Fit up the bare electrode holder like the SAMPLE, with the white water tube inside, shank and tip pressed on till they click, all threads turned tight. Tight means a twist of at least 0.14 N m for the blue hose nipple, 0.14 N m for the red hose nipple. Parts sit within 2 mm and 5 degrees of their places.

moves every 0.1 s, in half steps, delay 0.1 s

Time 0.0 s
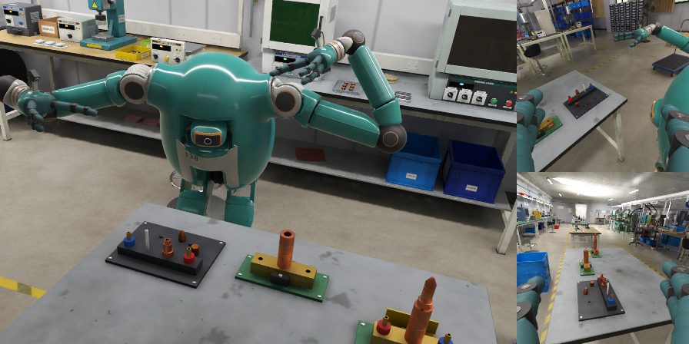C528 R394601501584506446447489416126t500425646i512574647m488574647e336633597 L529581550421532448451519585126t500575645i512426647m488426647e608623552

hold
R499492502e505510491 L501492503e493488484
R501472503497500501500e515518479 L501476505497500501500e494472487
R501452503e523510470 L503452514493500500500e500456504
R501442505497500501500e525494471 L506432529487500502500e504438516
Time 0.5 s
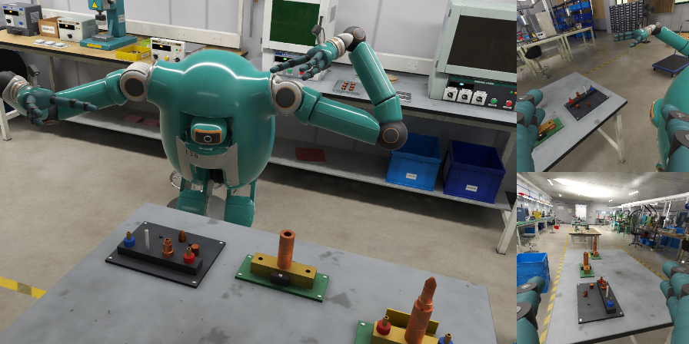C528 R394595501584506446447488416126t500425646i512574647m488574647e339636593 L529575551421530447451521585126t500575645i512426647m488426647e608618551

R501440505e523482474 L507420546482500503500e506424520
R500454500e522480479 L506426551482500503500e505428519
R500470496503500499500e524480487 L507440546483500501500e502442520
R500490493504500500500e527484493 L505462531487500502500e496466514
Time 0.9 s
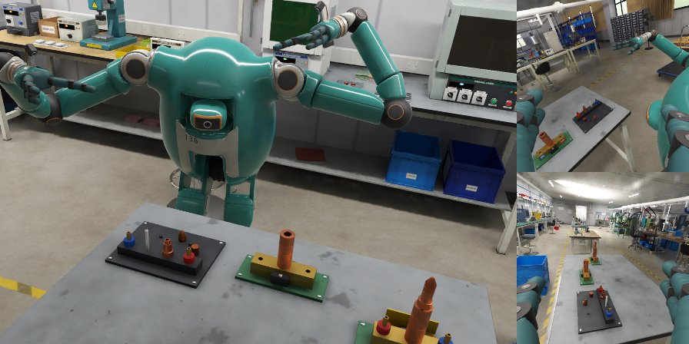C528 R395585502584505446447487416126t500425646i512574647m488574647e343633589 L530561560420522444451530582126t500575645i512426647m488426647e609605555

R500508493504500500500e519498495
R499514495 L500500500
hold
hold
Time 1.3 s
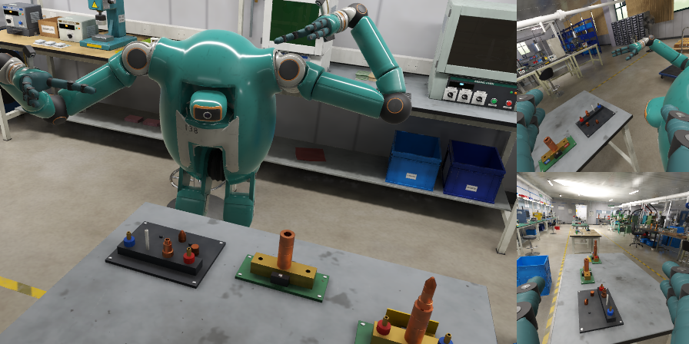C528 R394586500584506447447490416126t500425646i512574647m488574647e347632588 L531558562420520443451533581126t500575645i512426647m488426647e608602556

hold
hold
B500502499
B501506499
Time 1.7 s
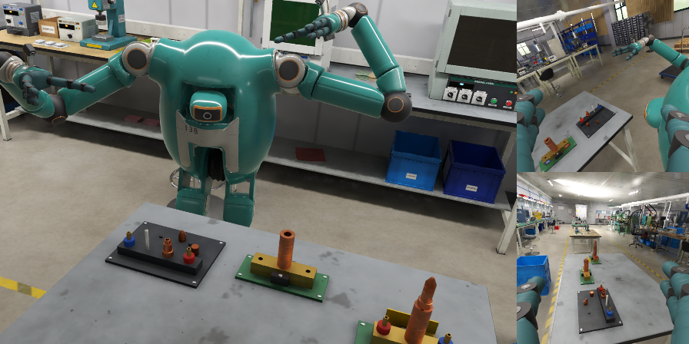C528 R394586501584506447447489416126t500425646i512574647m488574647e347631588 L531557563420520443451533580126t500575645i512426647m488426647e608601556

B502509498
B502512497
B502515496
B503518495
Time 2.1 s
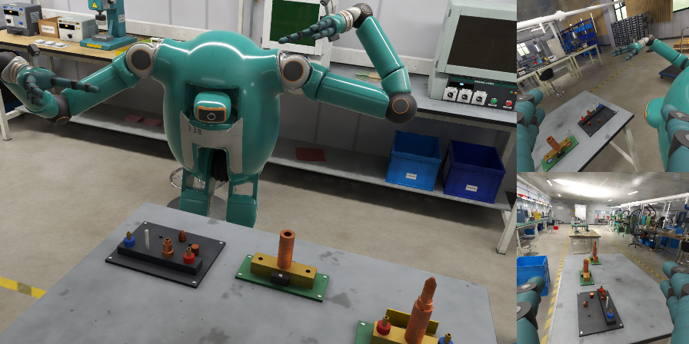C528 R398586500584506446447489416126t500425646i512574647m488574647e350631588 L534557561420520443451533581126t500575645i512426647m488426647e611601554

B504521495
B504524494
B504526493
B505528493
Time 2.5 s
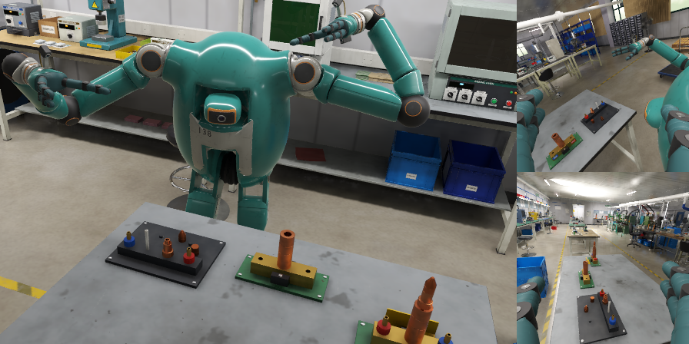C528 R405586498583506445445489417126t500425646i512574647m488574647e358631587 L543557557419520445453533582126t500575645i512426647m488426647e619601550

B505531492
B506533492
B506534491
B506536491
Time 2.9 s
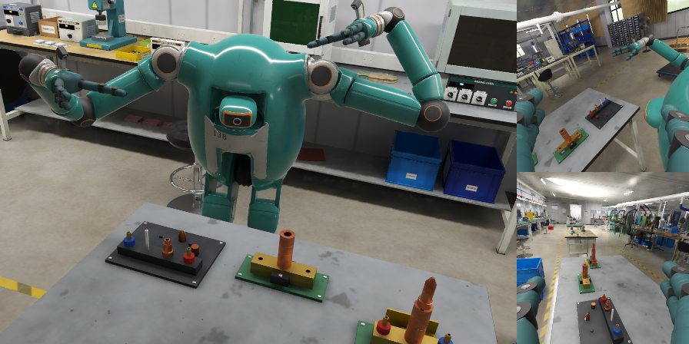C528 R416585496582506443443489418126t500425646i512574647m488574647e370631586 L555557552418520447455533583126t500575645i512426647m488426647e630601542

B506537490
B507538490
B507539490
B507540490
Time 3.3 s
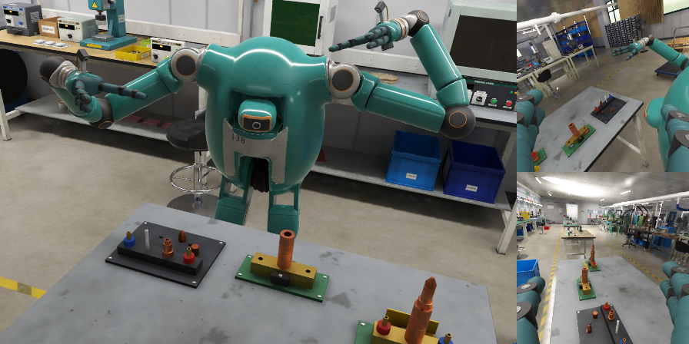C528 R428585493580506440441489420126t500425646i512574647m488574647e385631584 L569557544416520449457533584126t500575645i512426647m488426647e644601533

B506540490
B506539490
B507539490
B507539490
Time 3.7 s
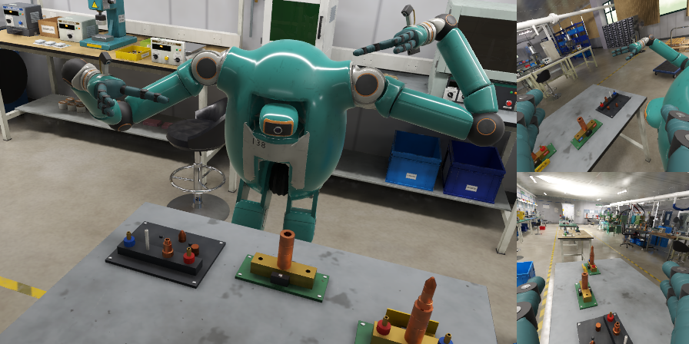C528 R441585490578506438439489422126t500425646i512574647m488574647e401631582 L584557537415520452460533585126t500575645i512426647m488426647e658601523

B507538491
B506537491
L499500502 B506536491
B506534491
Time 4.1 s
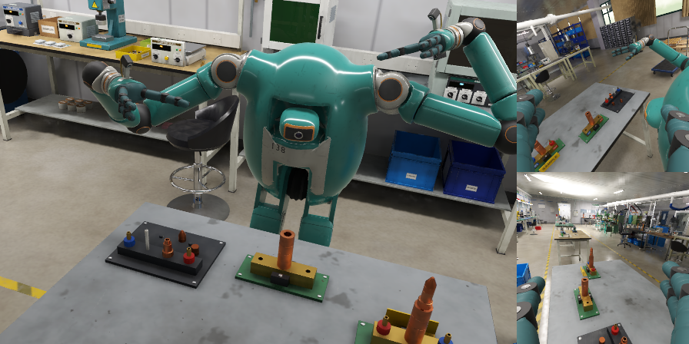C528 R454585485576506436436489424126t500425646i512574647m488574647e417631578 L598557528413520454462533586126t500575645i512426647m488426647e672601513

B506532492
B505530492
B504528493
B504526493
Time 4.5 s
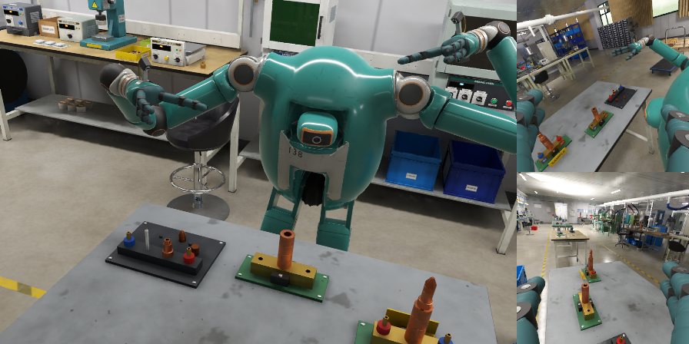C528 R464585482575506434435489425126t500425646i512574647m488574647e430631576 L609558521412520456464533587126t500575645i512426647m488426647e683601503

B504523494
B504520495
B503517496
B502515496
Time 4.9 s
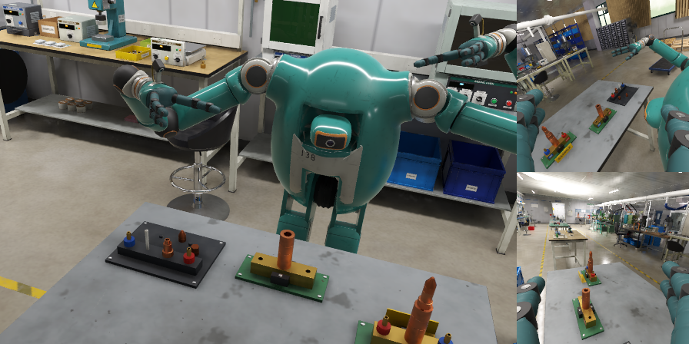C528 R471585479574506433433489426126t500425646i512574647m488574647e439631573 L617558516411520458466533588126t500575645i512426647m488426647e691601497

B502512497
B501508498
B501504499
hold
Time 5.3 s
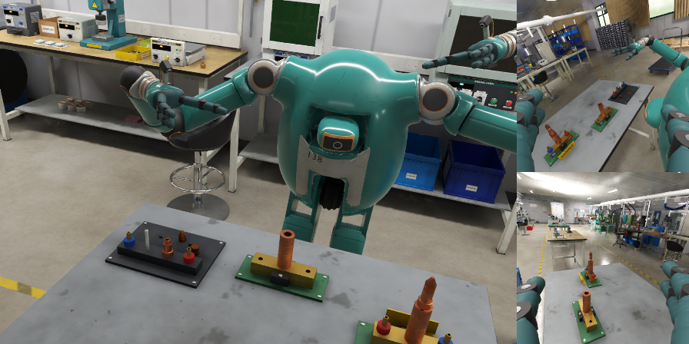C528 R475585478573506432433489427126t500425646i512574647m488574647e444631572 L621558513411520459466533588126t500575645i512426647m488426647e695601493

hold
hold
hold
R499504497502502501500t500501500i500499500m500499500
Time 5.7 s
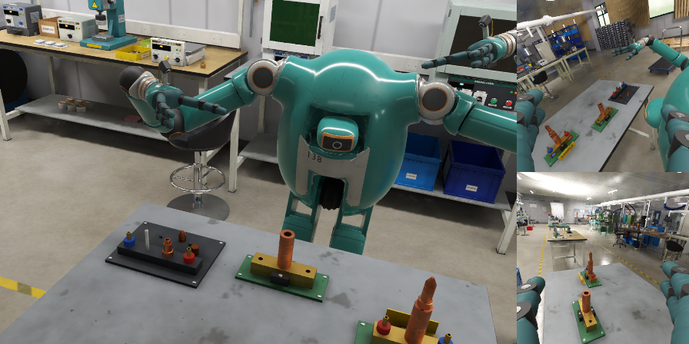C528 R475585478573506432433489427126t500425646i512574647m488574647e444631572 L620557514411520459466533588126t500575645i512426647m488426647e695601493

R495526490505508503500t500509500i500491500m500491500
R488552481511516505500t500512500i500488500m500488500
R483576473517522506500t500511500i500489500m500489500
R479586469519526507500t500508499i500490499m500490499
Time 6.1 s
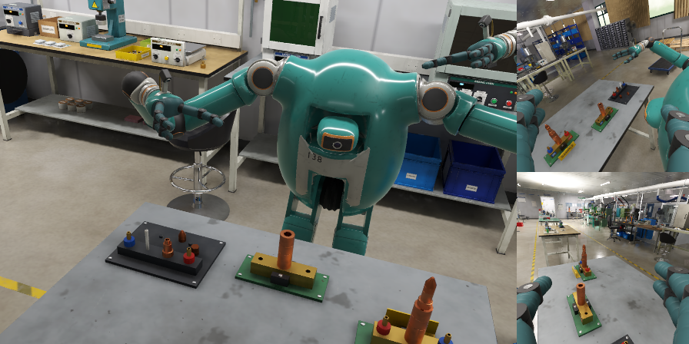C528 R473593475567512427427491432112t500435646i512564647m488564647e444632575 L620557514411520459466533588126t500575645i512426647m488426647e695601493

R475588468519530507500t500507500i500489500m500489500
R473584472516534508500t500506500i500489500m500489500
R472578476513534506500t500506500i500488500m500488500
R473574479510536504500t500507500i500489500m500489500
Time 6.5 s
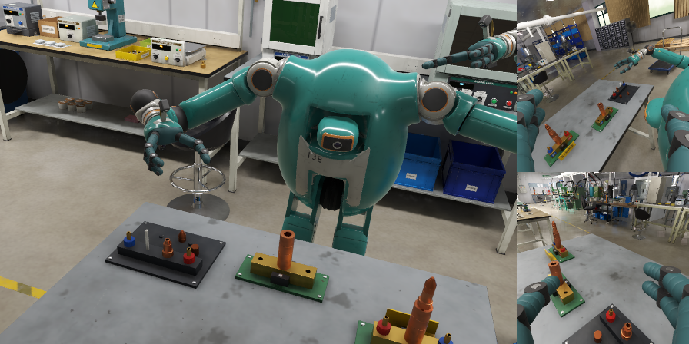C528 R467612468548525416414495449091t500443646i512551647m488551647e445633581 L620557514411520459466533588126t500575645i512426647m488426647e695601493

R472568481508536502500t500508500i500489500m500489500
R473564486507536504500t500508500i500488500m500488500
R473558491503536502500t500509500i500488500m500488500
R475550494497538501500t500509500i500488500m500488500
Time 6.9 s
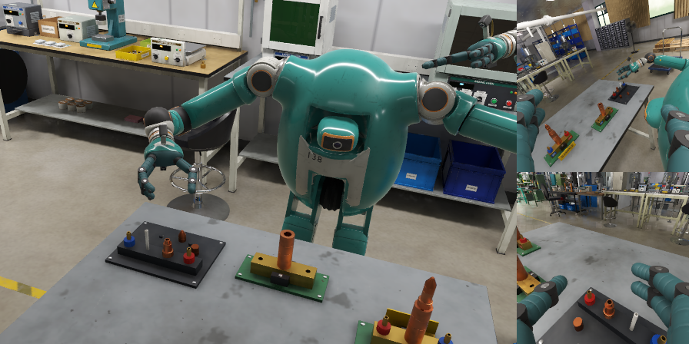C528 R461626464524531408404496473069t500452646i512538647m488538647e447635587 L620557514411520459466533588126t500575645i512426647m488426647e695601493

R479544499493538500500t500509500i500488500m500488500
R480538502493536500500t500510500i500495500m500495500
R482532506491536499500t500512500i500494500m500494500
R487528511487536499500t500512500
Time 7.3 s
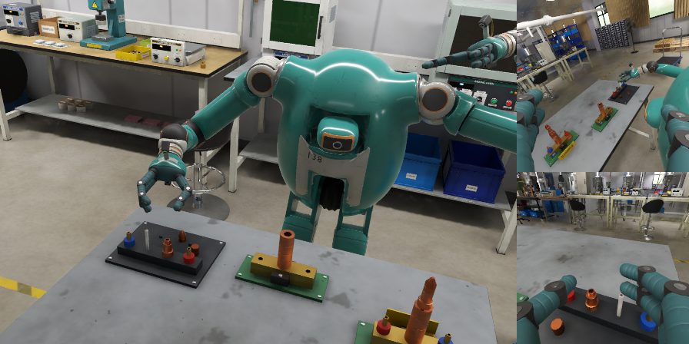C528 R455636464496526403400496503044t500465646i512526647m488526647e461651589 L620557514411520459466533588126t500575645i512426647m488426647e695601493

R490522517484534500500t500502500i500498500m500498500
R493520519481530500500t500512497i500489497m500489497e621572497
R495530516484526500500t500504500i500499500m500499500e629562492
R499542509487520499500t500512497i500492498m500492498e617546489
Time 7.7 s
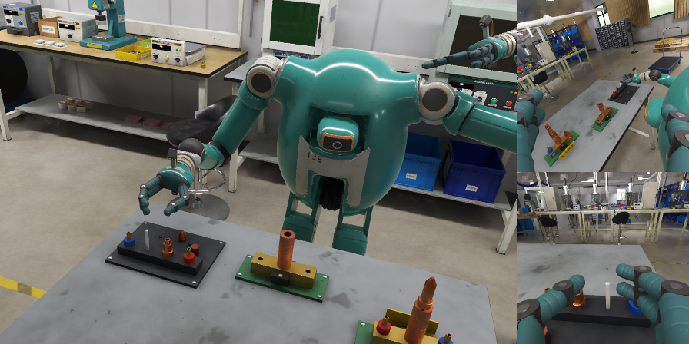C528 R453641467477515404403499524029t500474645i512520646m488520646e479663589 L620558514411520459466533588126t500575645i512426647m488426647e695601493

R497548501493512500500t500500501i500504501m500504501e584526493
R497552493e548514494
R499528495e521504496
R501514498500500500500
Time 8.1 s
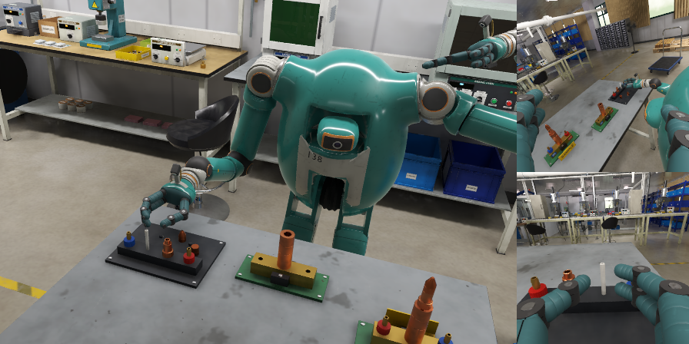C528 R452650467469511405405500531028t500477645i512522646m488522646e497670587 L620557514411520459466533588126t500575645i512426647m488426647e695601493

R500500500
hold
R498500496t500504500i500496500m500496500
R495500478t500505500i500495500m500495500e505504473
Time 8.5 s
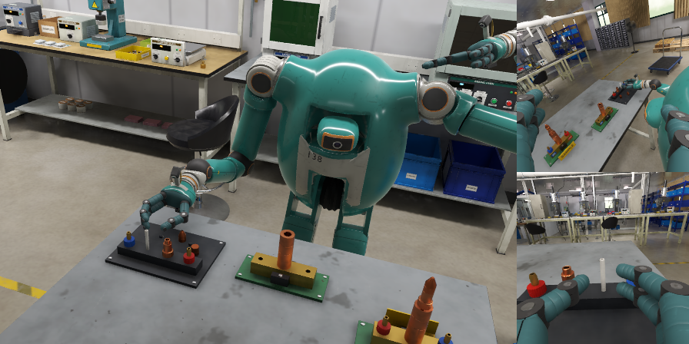C528 R452651467469511405405500531029t500476646i512523646m488523646e498670587 L620557514411520459466533588126t500575645i512426647m488426647e695601493

R489500460498502499500t500505500e515508448
R487504457t500505499i500497499m500497499e517506445
R489506465t500516494i500488496m500488496e514504454
R494504480t500505498i500496499m500496499e509502473
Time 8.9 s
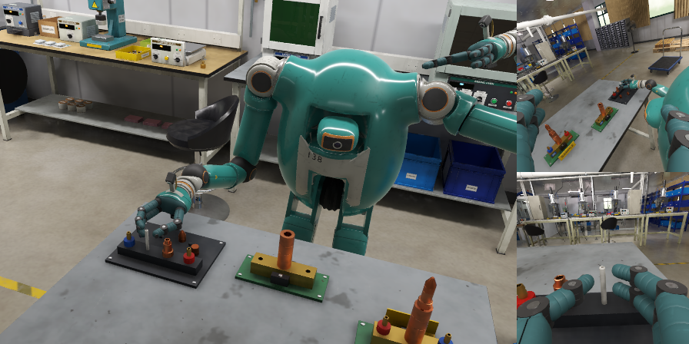C528 R450651460469510406405501532018t500483645i512518646m488518646e500671579 L620557513411520459466533588126t500575645i512426647m488426647e695601493

Rt500512495i500490497m500490497e505502489
R500500500t500492503i500505502m500505502
Rt500491503i500505502m500505502
Rt500489504i500506502m500506502
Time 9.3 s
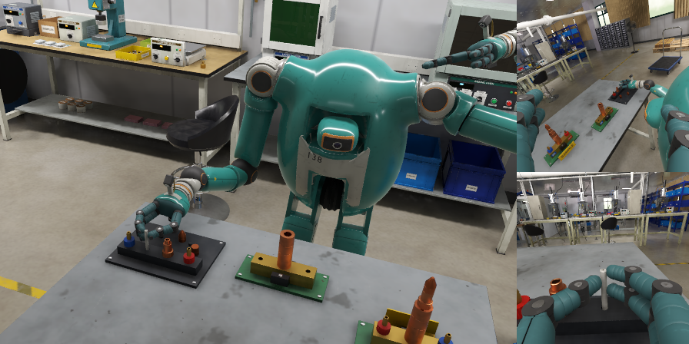C528 R450652458469510406405501532007t500488643i512513645m488513645e501671575 L620557514411520459466533588126t500575645i512426647m488426647e695601493

Rt500496502i500503501
Ri500501500
hold
Rt500506499i500495500m500496500
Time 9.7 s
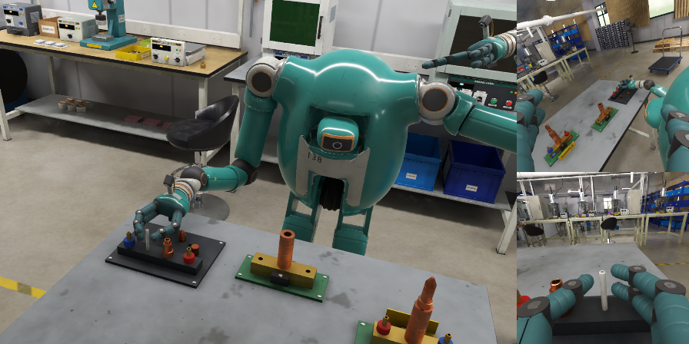C528 R450652458468510406405501532018t500481646i512517646m488517646e501671575 L620557514411520459466533588126t500575645i512426647m488426647e695601493

Rt500506499i500496500
Rt500506499i500496500m500496500
Rt500505500i500495500m500496500
Rt500504500m500496500
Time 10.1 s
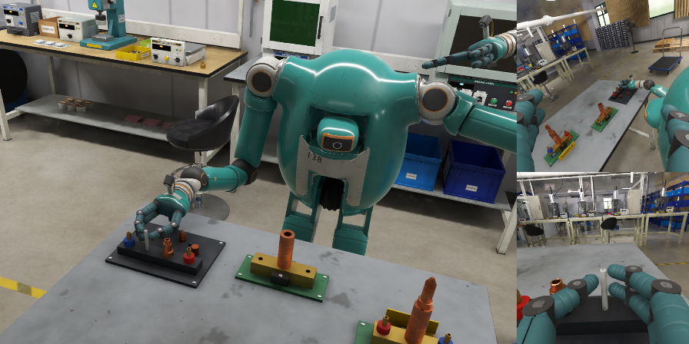C528 R450652458468510406405501532009t500487645i512513646m488513646e501671575 L620557514411520459466533588126t500575645i512426647m488426647e695601493

Rt500504500i500495500m500496500
Rt500499500i500495500m500495500
Rt500502499i500498499m500498499
Rt500506497i500497498m500497498
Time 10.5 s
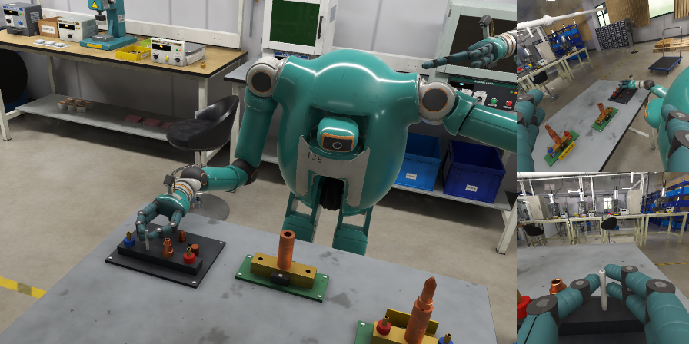C528 R450652458468510406405501532004t500488646i512509647m488510647e501671575 L620557514411520459466533588126t500575645i512426647m488426647e695601493

hold
R500488500t500507498i500497499m500497499
R500460500m500496499
R505436499500498500500i500496499
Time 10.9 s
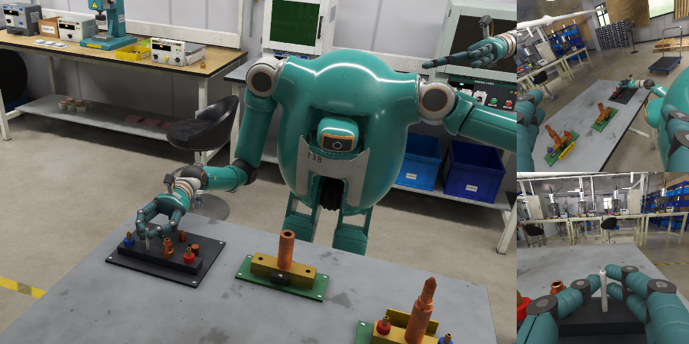C528 R450650458469510406405501532003t500490645i512510647m488511646e501671575 L620557514411520459466533588126t500575645i512426647m488426647e695601493

R518426497500496500500t500505498i500495498
R538434495500488500500
R559448492499476502500
R575462489500466500500
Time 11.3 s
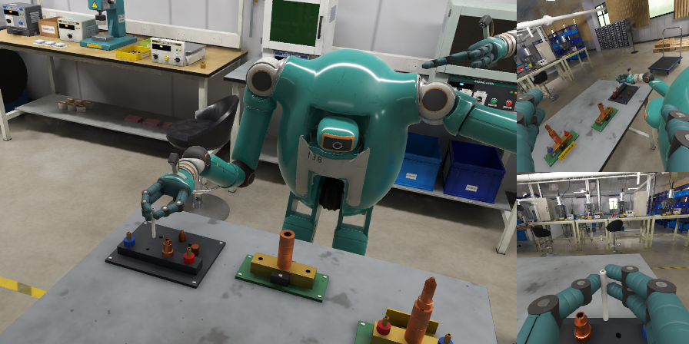C528 R456636457475510404403500525002t500491645i512510647m488511647e499670570 L620557514411520459466533588126t500575645i512426647m488426647e695601493

R586470489500462500500e462490505
R592474488500462500500
R593476486500462500500
R593476486500462500500
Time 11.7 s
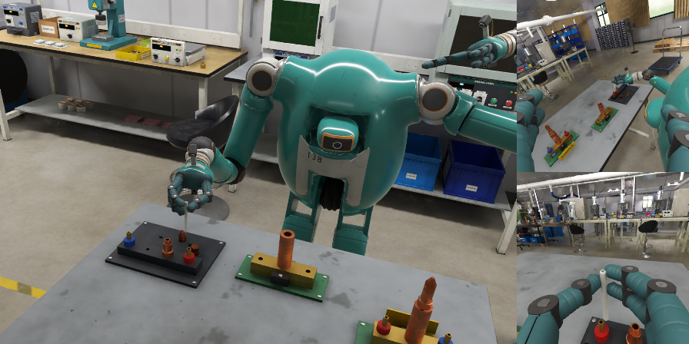C528 R475629455501510401400500499002t500491645i512510647m488511647e491669571 L620557514411520459466533588126t500575645i512426647m488426647e695601493

R593476486500462500500
R591474485500462500500e472486469
R591476485500462500500
R591476485500462500500
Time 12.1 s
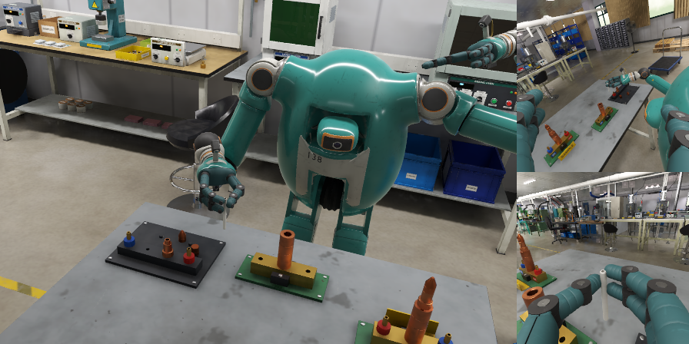C528 R495624452529510405404500471002t500491645i512510647m488511647e484666566 L620557514411520459466533588126t500575645i512426647m488426647e695601493

R591476485500464500500
R588478486502464501500e489482449
R580484488502466501500
R572494490500474500500
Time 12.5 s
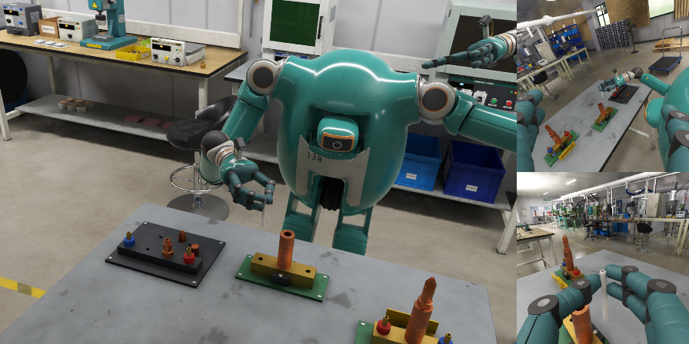C528 R515619449553511416415500447002t500491645i512510647m488511647e480662556 L620557514411520459466533588126t500575645i512426647m488426647e695601493

R556508492
R541510494
hold
hold
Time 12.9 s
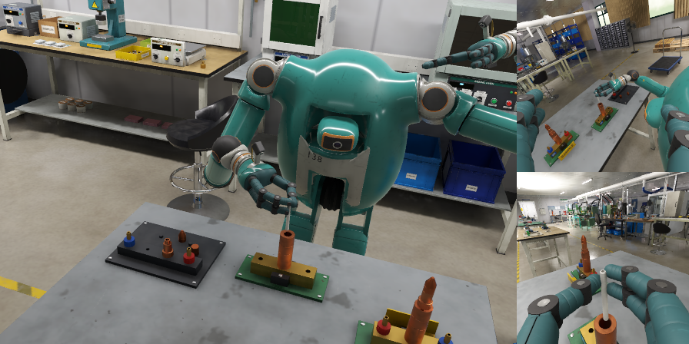C528 R526620448559511420420500440002t500491645i512510647m488511647e483661551 L620558514411520459466533588126t500575645i512426647m488426647e695601493

R500500500
R500500500
R501502498
R499506497502500501500
R499510497504500500500
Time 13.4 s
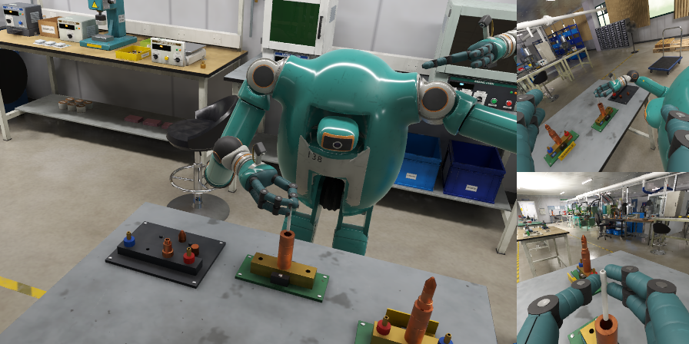C528 R527620447559511420420500440002t500491645i512510647m488511647e483661551 L620557514411520459466533588126t500575645i512426647m488426647e695601493

R501512498
R500514500
R500518500
R500520500
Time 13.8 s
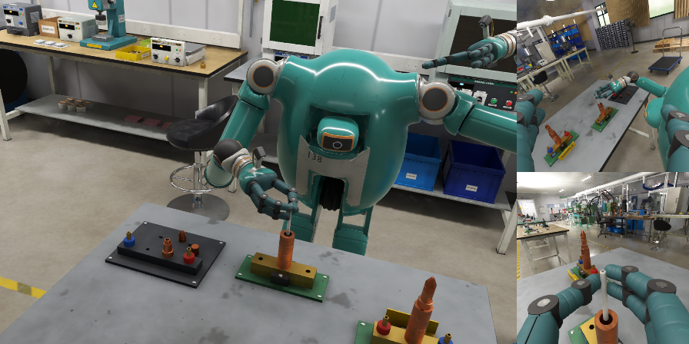C528 R527623447559512420420501440002t500491645i512510647m488511647e483662552 L620557514411520459466533588126t500575645i512426647m488426647e695601493

R500522500
R500524500
R500526500
R500524500e509508512
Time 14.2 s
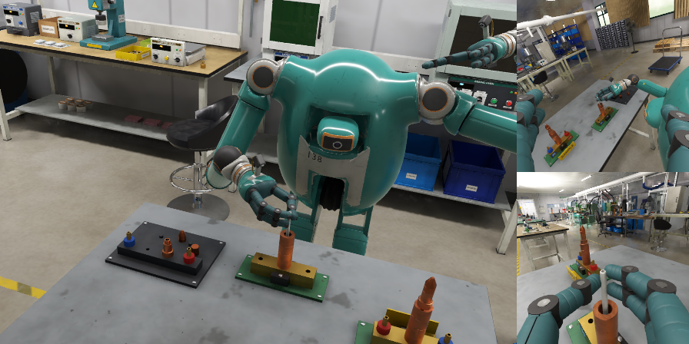C528 R527628447559512420420501440002t500491645i512510647m488511647e484663555 L620557514411520459466533588126t500575645i512426647m488426647e695601493

R500524500e510508511
R500520500
hold
hold
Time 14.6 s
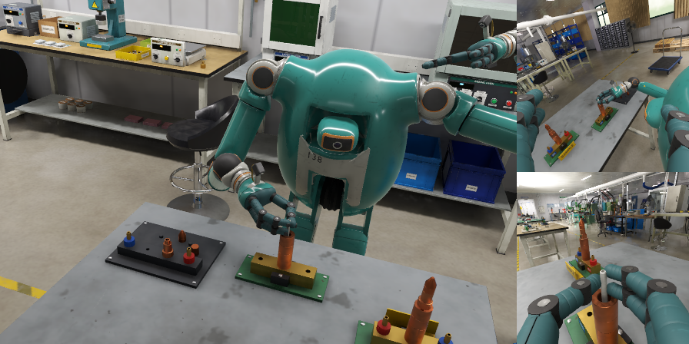C528 R527633447559512420420501440002t500491645i512510647m488511647e485664557 L620557514411520459466533588126t500575645i512426647m488426647e695601493

Ri500496499m500495498
hold
Rt500502499i500498499m500497499
R499500502t500501500i500499500m500499500
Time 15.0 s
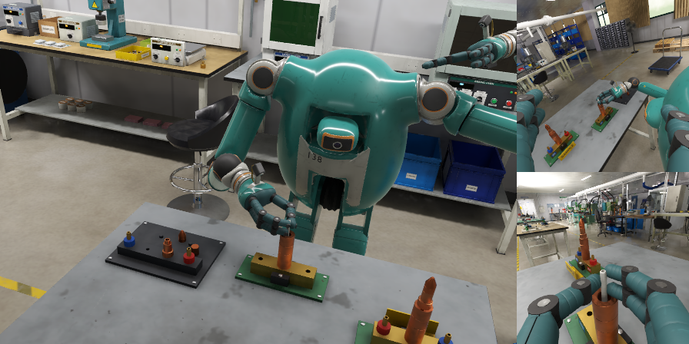C528 R527633447559512420420501440003t500490645i512510647m488511647e485664557 L620557514411520459466533588126t500575645i512426647m488426647e695601493

R498500503t500499500i500501500m500502500
R498500503t500497500i500503500m500503500
R488498512t500496500i500504500m500504500
R471492529t500492500i500507500m500507500
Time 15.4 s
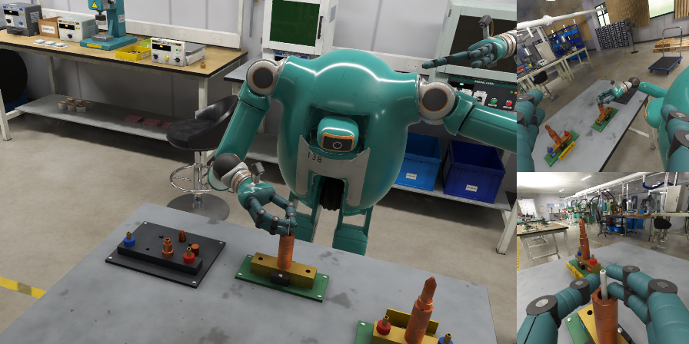C528 R526633448559512420420501440007t500488646i512512647m488513647e485664558 L620557514411520459466533588126t500575645i512426647m488426647e695601493

R458490535504498505500t500489500i500510500m500509500
R454492526512496515500
R455498512520494524500
R454500502524494529500e435452468
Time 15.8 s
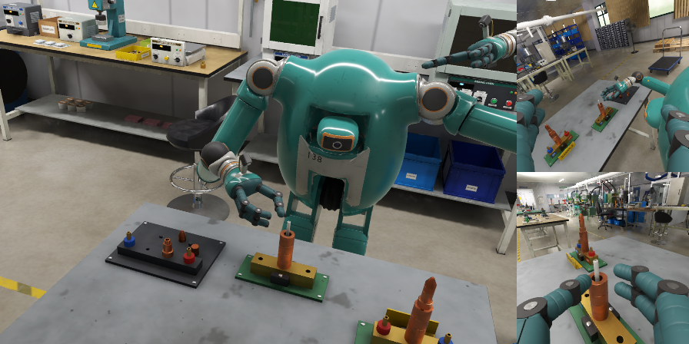C528 R517631454559521422421499439026t500478646i512521647m488521647e477661561 L620557514411520459466533588126t500575645i512426647m488426647e695601493

R452502499526494527500
R450502498526494527500
R450504498524494529500
R453504497524494529500
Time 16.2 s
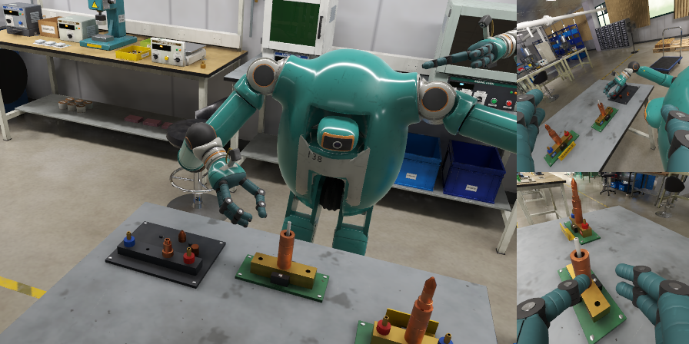C528 R507632454556547431424494435028t500477646i512522647m488522647e464650554 L620557514411520459466533588126t500575645i512426647m488426647e695601493

R453504497526494527500
R451502496526494527500
R451502496523494528500
R453504497523494528500
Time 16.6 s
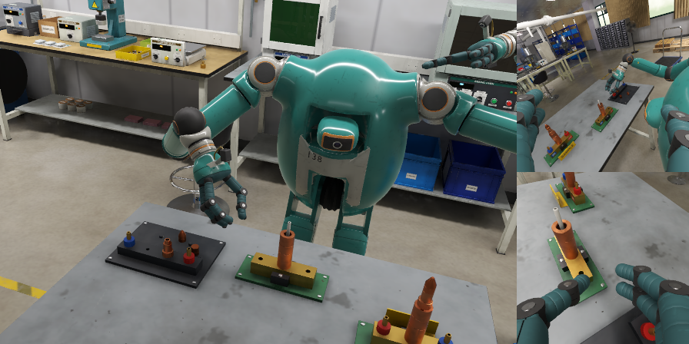C528 R496634453546569444429491430028t500477646i512522647m488522647e454637547 L620557514411520459466533588126t500575645i512426647m488426647e695601493

R453504497524494529500e484448462
R453502497524494529500e489448460
R453504497526494527500e492450463
R453502497524494529500e493444465
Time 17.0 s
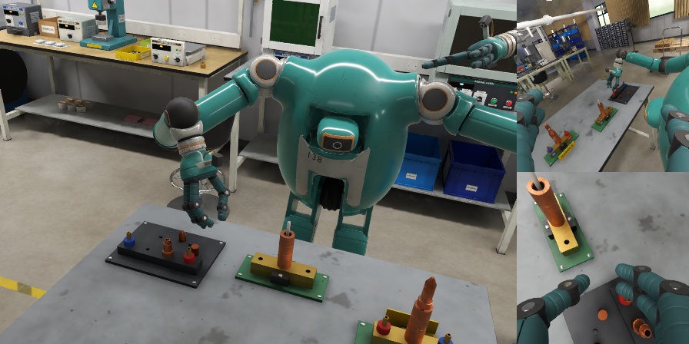C528 R486635453532586460435490425028t500477646i512522647m488522647e450625539 L620557514411520459466533588126t500575645i512426647m488426647e695601493

R454506498524494529500e490438470
R455504496523494528500e489432472
R457508497524494526500e494438471
R460510497524494529500e503442469
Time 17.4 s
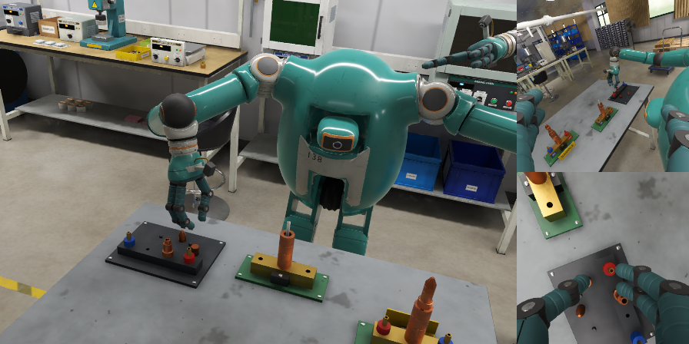C528 R476636453515596478440491420028t500477646i512522647m488522647e448612532 L620558514411520459466533588126t500575645i512426647m488426647e695601493

R460514497521494527500e505450473
R459520498518496520500e503460483
R458532500514498516500e499474495
R462538500e494488506
